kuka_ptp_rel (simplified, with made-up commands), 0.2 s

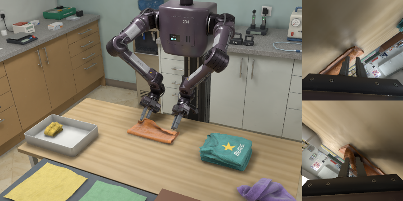R joints 78 11 -143 109 -45 -85 141, 414 -102 36, 84 1 -54, -39 69 -61, 16. L joints 77 13 -142 109 -31 -86 127, 415 83 36, 84 -1 -54, 38 71 59, 16. Torso joints 819. Base. Camera 1732 708 985, -76 -44 -47, -47 88 -5

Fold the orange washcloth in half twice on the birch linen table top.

R: PTP_REL {A1 1.04, A2 2.25, A3 1.51, A4 2.90, A5 -1.05, A6 1.43, A7 -0.94}
L: PTP_REL {A1 0.22, A2 2.94, A3 2.46, A4 2.69, A5 -1.33, A6 1.09, A7 -1.82}
